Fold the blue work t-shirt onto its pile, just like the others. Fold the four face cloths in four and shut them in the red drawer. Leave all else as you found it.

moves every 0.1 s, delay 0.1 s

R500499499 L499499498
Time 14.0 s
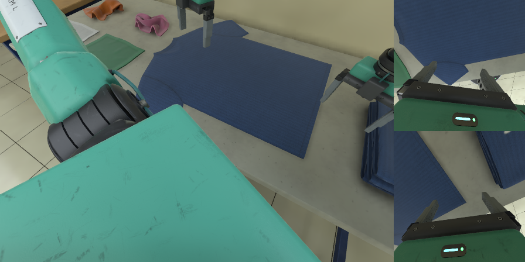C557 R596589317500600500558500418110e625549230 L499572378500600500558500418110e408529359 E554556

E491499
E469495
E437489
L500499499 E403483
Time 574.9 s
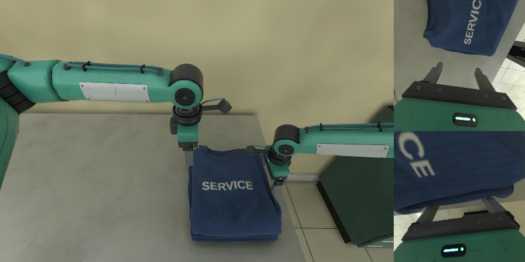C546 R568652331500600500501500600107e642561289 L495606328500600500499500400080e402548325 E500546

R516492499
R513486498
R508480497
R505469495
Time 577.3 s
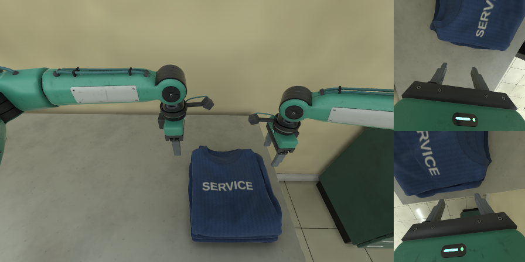C546 R561624339500600500500500600074e639549293 L482612340500600500499500400060e392553320 E500546

R470494524 L474510524
R469495525500500500488 L473511525500500500493
R469496525 L473511525
R470495524501500501488 L474511525501500500494e490505494
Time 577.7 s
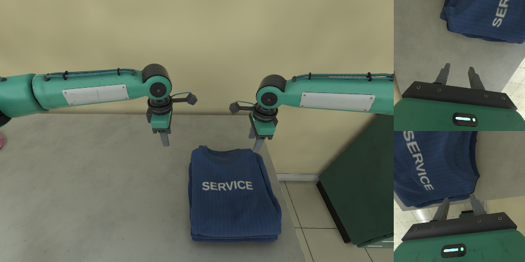C546 R550622349500600499501501600051e630547302 L473616349500600500499500400046e387555318 E500546

R470495524 L474511524e492503495
R472495523 L476510522
R482497514 L484506514500500500500
R493499504 L494502505
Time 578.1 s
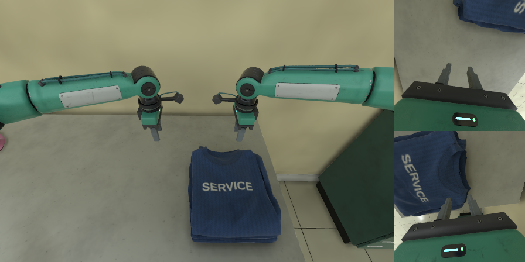C546 R538622359500600500501500600039e617548313 L463622360500600500499500400040e382559315 E500546

hold
hold
hold
hold
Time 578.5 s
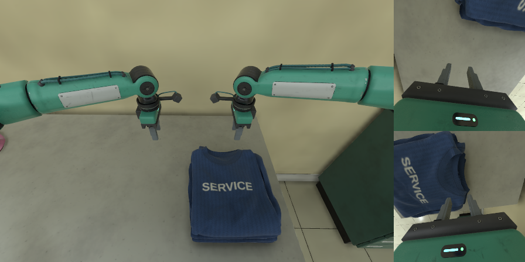C546 R537622360500600500501500600039e616548313 L462622360500600500499500400040e381559315 E500546

R501500500 L500500500
L501500500
hold
L501499499
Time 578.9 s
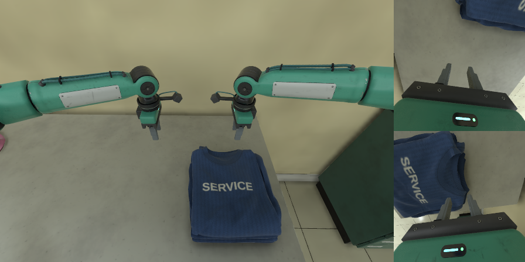C546 R538622360500600500501500600039e616548313 L463622360500600500499500400040e382559315 E500546

hold
hold
B500501500
B499504500
B499509500
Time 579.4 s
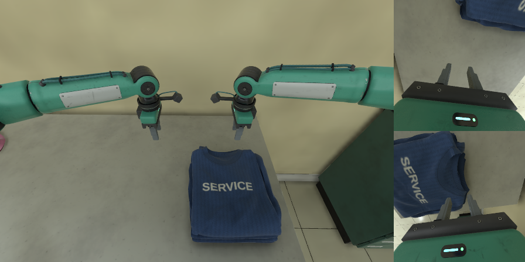C546 R538622360500600500501500600039e616548313 L463622360500600500499500400040e382559315 E500546

B498514500
B498518500
B497522500
B497527500
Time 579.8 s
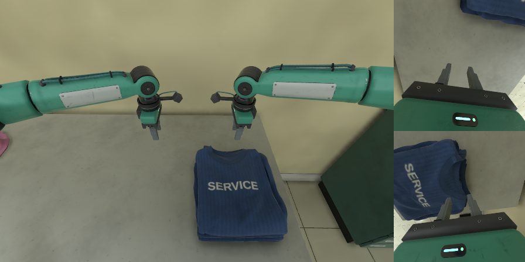C546 R537622360499600500501500600039e616548313 L463622360500600500499500400040e382559315 E500546

B496532500
B495536500
B495540500
B495544500
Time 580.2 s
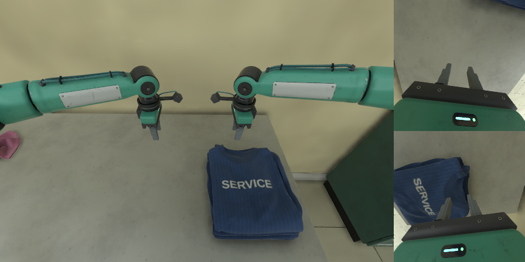C546 R537622360499600500501500600039e618548313 L462622360500600500499500400040e384559315 E500546

B494548500
B493552500
B493555500
B493558500
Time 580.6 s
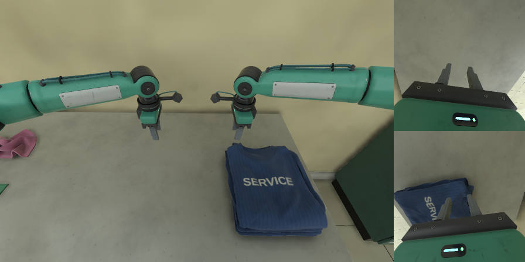C546 R537622360499600500501500600039e619548313 L462622360500600500499500400040e384559315 E500546

B492561501
R500499499 B491564501
B491567500
B491569500
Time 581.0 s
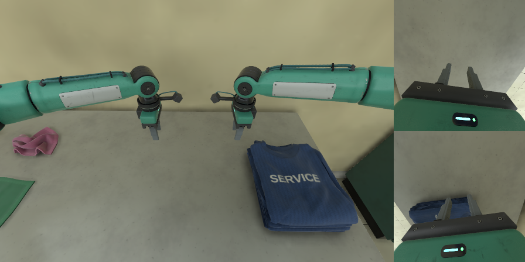C546 R538622360500600500501500600039e620548313 L463622360500600500499500400040e385559315 E500546

B491571500
B491573500
B491575500
B490576500
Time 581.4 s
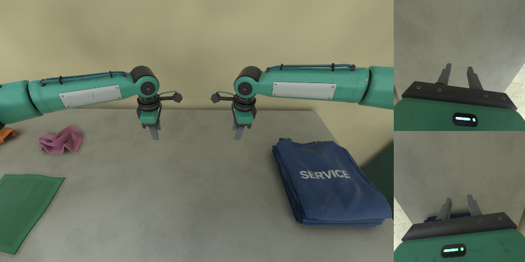C546 R538622360500600500501500600039e620548313 L463622360500600500499500400040e386559315 E500546

B490577500
B490577500
B490578501
B490578501
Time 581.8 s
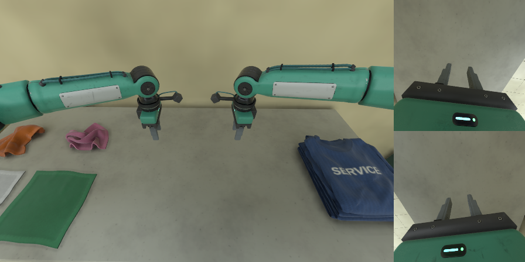C546 R538622360500600500501500600039e616548313 L463622360500600500499500400040e382559315 E500546

B490578500
B491577500
B491577500
B490575500
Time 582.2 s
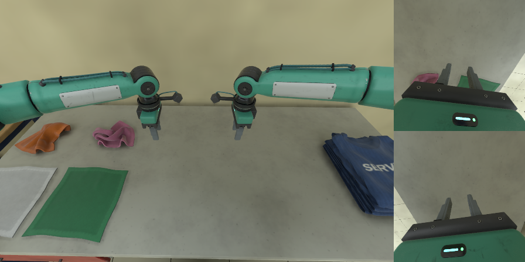C546 R538622360500600500501500600039e620548313 L463622360500600500499500400040e386559316 E500546

B490574500
B491573500
B491571500
B491569500
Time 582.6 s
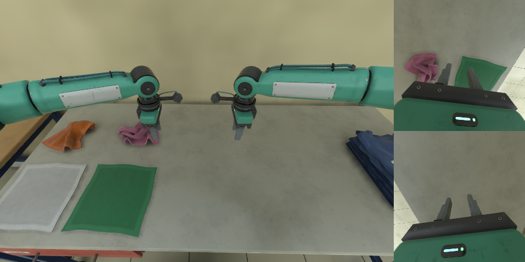C546 R538622360500600500501500600039e617548313 L463622360500600500499500400040e382559315 E500546

B491567501
B492564501
B492561500
B493558500
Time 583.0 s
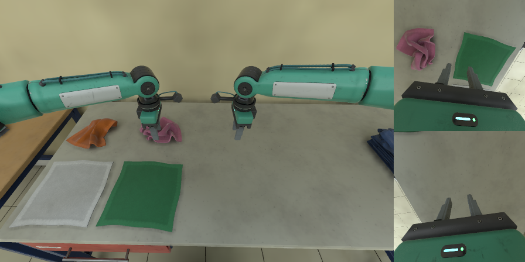C546 R538622360500600500501500600039e620548313 L463622360500600500499500400040e386559315 E500546

B493554500
B494551500
B494548500
B494544500
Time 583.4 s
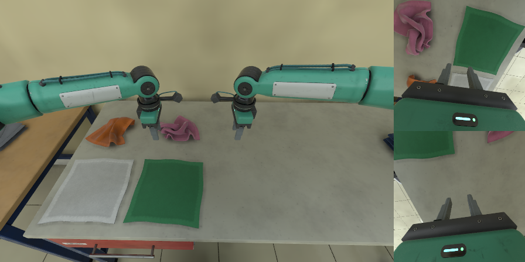C546 R538622360500600500501500600039e619548313 L463622360500600500499500400040e385559315 E500546

B495539500
B496535500
B496531500
B496527500
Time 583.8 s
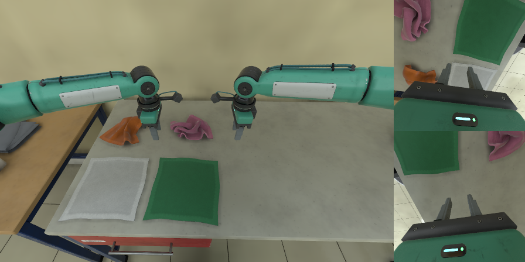C546 R538622360500600500501500600039e618548313 L463622361500600500499500400040e384559315 E500546

B497522500
B498518500
B498513500
B499508500
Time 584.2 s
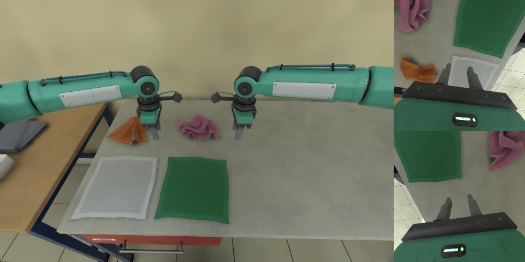C546 R538622360500600500501500600039e617548313 L463622360500600500499500400040e382559315 E500546

B500504500
hold
hold
hold
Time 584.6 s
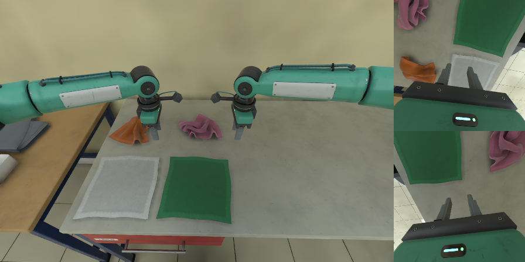C546 R538622360500600500501500600039e616548313 L463622360500600500499500400040e382559315 E500546

hold
hold
hold
R499511499 L503511500500501500500
R497522499499501500500 L506522502499501500497
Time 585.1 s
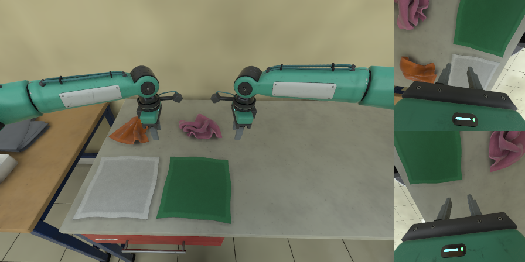C546 R538623360500600500501500600039e616549313 L463623361500600500499500400040e382560315 E500546

R496529499499502500500 L507528503499501500500
R496527500499502500497 L507527503499502500500
R496527498 L506528501
R496527498499501500500e491513506 L507527501500502500500
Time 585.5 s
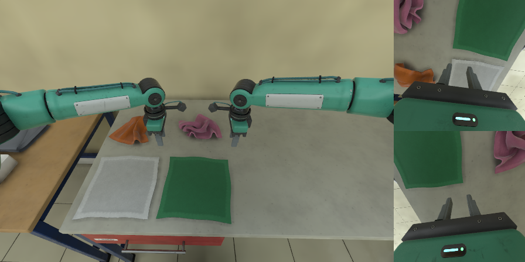C546 R536635360500600498503502600036e614555315 L466635362500600498497498400037e386566317 E500546

R496527499499502500500 L507527502499502500500
R497527499499502500500 L507527503
R496528499 L506527503499501500500e512513505
R496527499499501500497 L506527502499502500497e514512506
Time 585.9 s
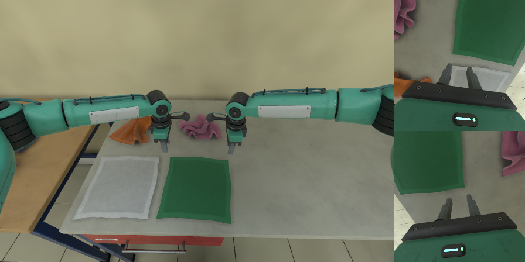C546 R535646360500600497505503600036e611560317 L468646363500600497495497400037e390571319 E500546

R496527499499502500497 L507526502
R497527499 L507527502500501500500
R497527498499502500500e488515505 L507527502499501500500
R497525499 L506525502499502500500
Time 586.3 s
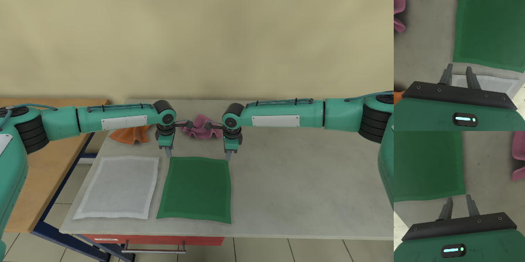C546 R533659360500600495508505600033e607568319 L471659365500600495492495400034e396578321 E500546

R497515499 L504516501
R499505499
hold
hold
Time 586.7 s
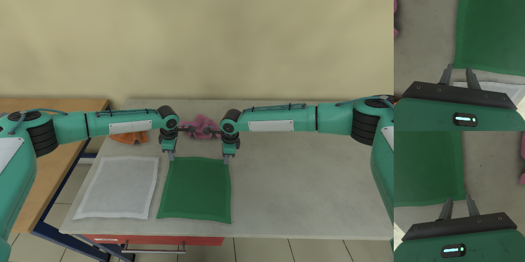C546 R532663360499600495509505599033e605570319 L473663365500600495491495401034e398580321 E500546

hold
hold
R500503499 L500503499
R500507499 L500506499
R500509499 L499509499
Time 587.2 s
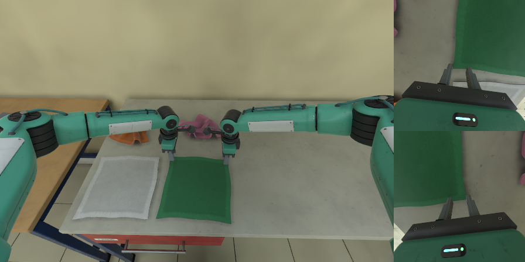C546 R532665360499600495509505599033e605571319 L473664365500600495491495401034e398581321 E500546

R500508499 L499508500
R500508499 L499508499
R500507499 L500507499
R500504499 L500505499
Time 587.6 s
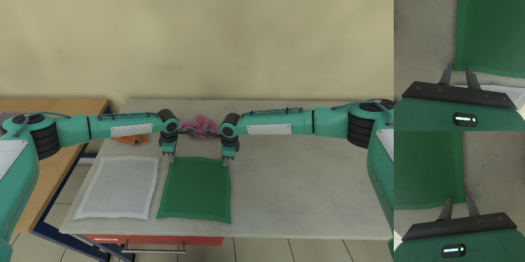C546 R532668360500600495509505599033e604573319 L472668365500600495491495401034e398583321 E500546

hold
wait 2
R500501499 L500500499
R500503499 L500503499
R500504498 L500504499
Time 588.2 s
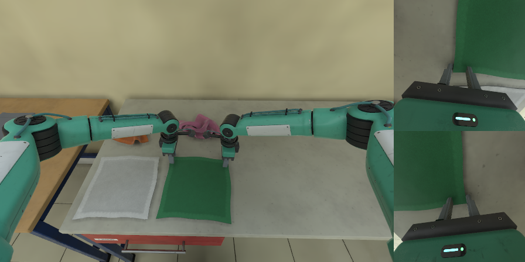C546 R532669360499600495509505599033e604574319 L472669366500600495491495401034e399584321 E500546

L500503499
R500502499 L500502499
L500503499
R500501499
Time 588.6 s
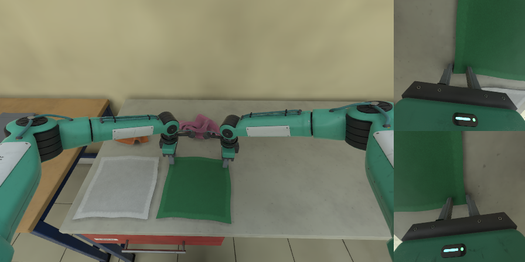C546 R532670360499600495509505600033e604574320 L472671366500600495491495401034e399585321 E500546

L500501499
hold
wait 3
R500501498500500500495 L500502499500500500494
L500502498
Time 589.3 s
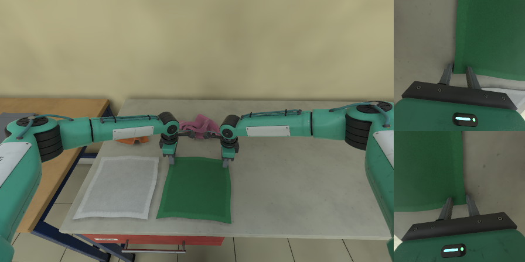C546 R532670360499600495509505599033e604574320 L472671366500600495491495401033e399585321 E500546

R500501497500500500494 L500501497501500500494
R500501497 L499501496
R500501496499500500494 L499502496500500500495
R500501495 L499502495
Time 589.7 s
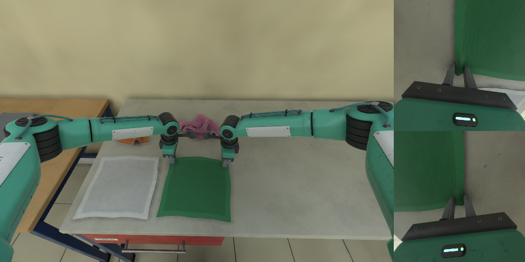C546 R532670360499600495509505599017e604574320 L472670365500600495491495401017e399585321 E500546

R500502494500500500495 L499502495500500500494
R500501494 L499501494
R500501494500500500496 L499502495500500500497
R500501495 L499502495
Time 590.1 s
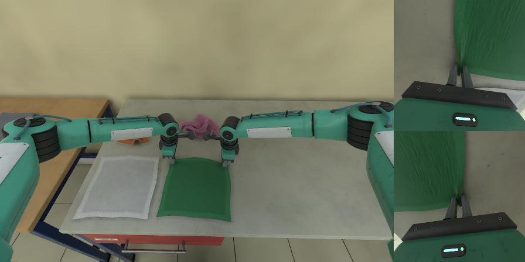C546 R532670358499600495509505599006e605574319 L472670363500600495491495401007e398585320 E500546

R500501496500500500495 L499502496500500500495
L499502496
R501501497
hold
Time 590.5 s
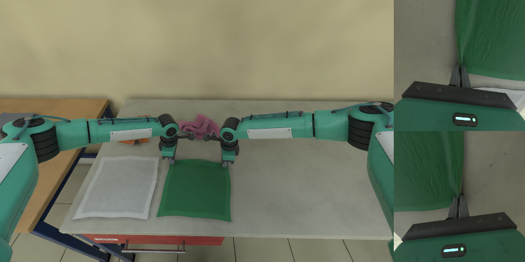C546 R532670357499600495509505599004e605574319 L472670362500600495491495401004e397585320 E500546

L499501498
hold
hold
L499502499
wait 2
R500497498501500499500 L499497498502500500500
R500493496 L499492496
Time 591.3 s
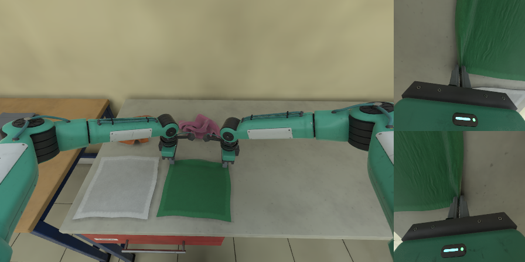C546 R532669356499600495509505600004e605574319 L472670362500600495491495401004e397585320 E500546

R500489495502500499500 L499489495503499500500
R500486494503500500500 L500487494503499500500
R499486493503500500500 L499486493503500501500
R499486493503500500500 L499486493503500501500
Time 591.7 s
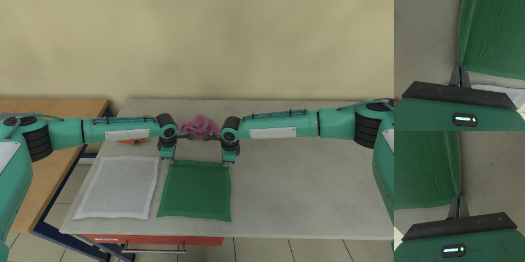C546 R532665354500600498509501600004e608571318 L472665360500600499491499400004e394582319 E500546

R499486492503500499500 L499486491503500500500
R500485490503500499500 L499485490503500499500
R499484487503500500500 L499484488504500500500
R499484486504500500500e505490498 L499484486504500500500
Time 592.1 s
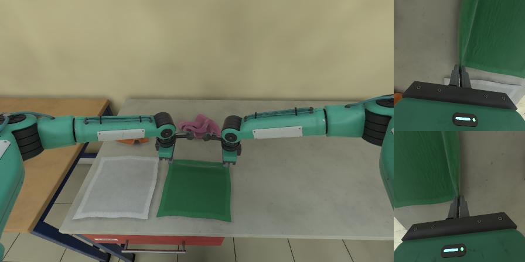C546 R531660351501600502509498600004e609568317 L471660357500600503491503400004e391580318 E500546

R499485485504500500500e503488499 L499485484504500500500
R499486485504500500500e505489498 L499485484504500499500
R498486485505500499500e505492498 L499486485505500499500
R498486485506500499500 L499487485506500500500
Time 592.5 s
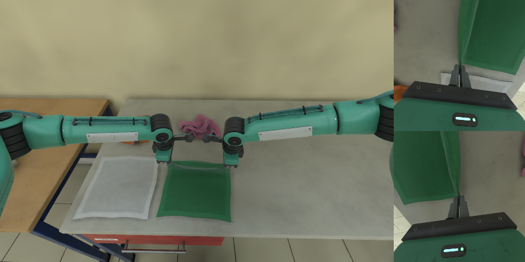C546 R531653345501600509509491599003e613563316 L471653350501599510491510401004e386576316 E500546

R498486485507500499500 L499488485506500500500
R499487485507500500500 L499487485506500500500e493492497
R499489485507500500500 L498488485507500499500
R499490485507500500500 L499489484507500499500
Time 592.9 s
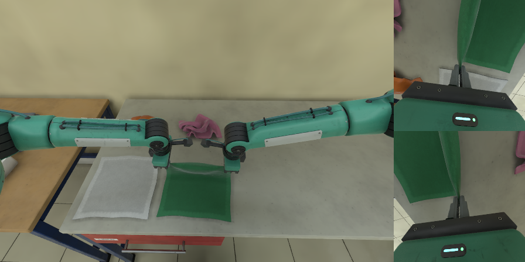C546 R530648339502598518509481598003e614560315 L470649344501598519491519402004e382573314 E500546

R499492484507500499500 L499493484507500500500
R499494484507500499500 L499495485507500500500
R498497484507500499500 L499498484507500499500
R498500484508500500500 L499500484508500499500
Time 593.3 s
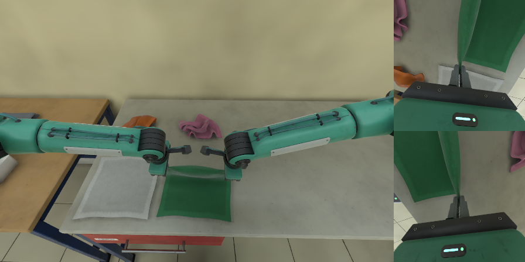C546 R530646333503596528508472596003e614560315 L470647338502596529492529405004e379574312 E500546

R498502484509500500500 L499501484509500500500
R499503484509500499500e493505504 L499502484509500500500e500504499
R499503483508500499500 L499504484508500499500e499507497
R499504484508500499500 L499504484508500499500e498511496
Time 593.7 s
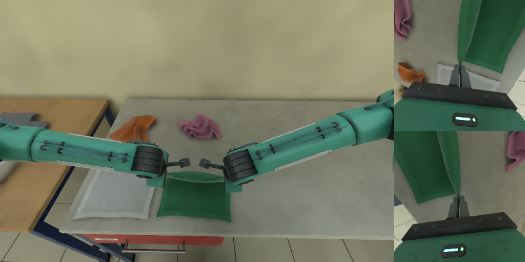C546 R529647326504592539508460591003e612563317 L469648332503592540492540409004e378576311 E500546

R499505484508500499500 L498505484508500499500
R499505484508500499500 L499505484509500499500
R499507483509500499500 L499507484509500500500
R499508484509500499500 L499508484509500500500
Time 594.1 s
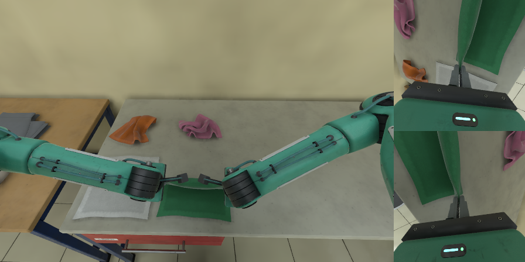C546 R529649321505587548508451587003e609567318 L469650326504587549493550413004e377580310 E500546

R499510484509500500500 L499510484509500500500
R499512484510500500500 L499512484509500499500
R499513484510500499500 L499513485509500499500
R499513485509500499500 L499513486509500499500
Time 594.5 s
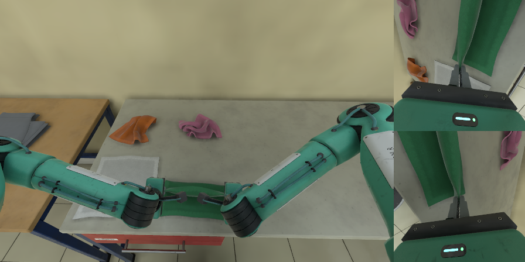C546 R528655314506579561507439579003e601579320 L468655319505579561493561421004e379590307 E500546

R499513487507500499500 L499513487508500500500
R499513488505500500500e487518500 L500513488506500500500
R500514489504500500500e489515500 L500514489504500500500
R500515490504500500500e490516499 L500514490503500500500
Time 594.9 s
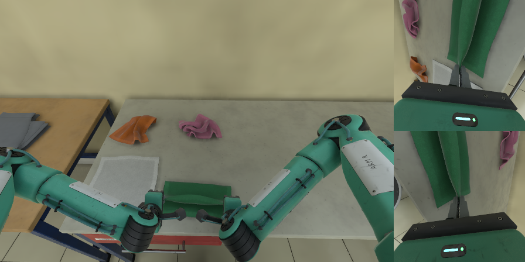C546 R528661309506574567506433574003e595587321 L468661315505573568493568427004e381598305 E500546

R500516491504500500500e490517498 L499515491504500500500
R500515492503500499500 L499515492504500499500
R500509495502500500500 L500509495
R500503497501500500500
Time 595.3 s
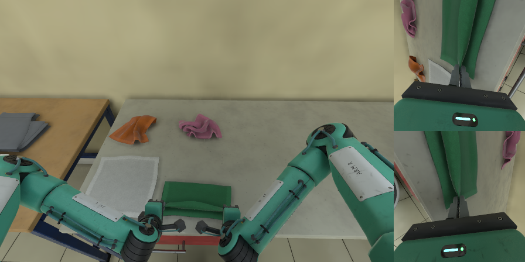C546 R527666306507571570506430571003e592594320 L468667312506570571494571430004e381603303 E500546

hold
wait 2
L500499499
Le502497503
hold
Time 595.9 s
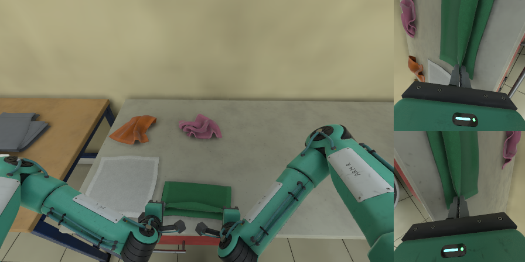C546 R527667306507571570506430571003e591594320 L468667312506571571494571430004e382602303 E500546

hold
R500501498 L500501498
R500502498500500500510 L500502497500500500510
R500501498500500500504 L500501497500500500504
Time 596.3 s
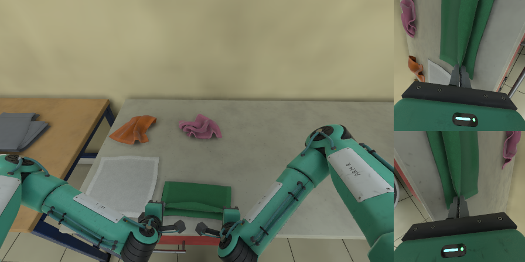C546 R527667306507571570506430571003e591594320 L468667311506571571494571430004e382603304 E500546

R501499498501500500506 L500499498501500500505
hold
R500498498500500500505 L501498499500500500506
R500497498
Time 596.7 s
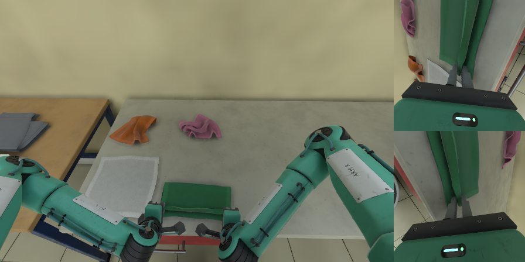C546 R527667306507571571506429570017e591595320 L468667311506570571494571430017e382603304 E500546

R500497498 L500498498
R500497496498500500500 L500497496498500501500
R499497493497500501500 L500496493497500501500
R500497490496500501500 L500496490496500500500
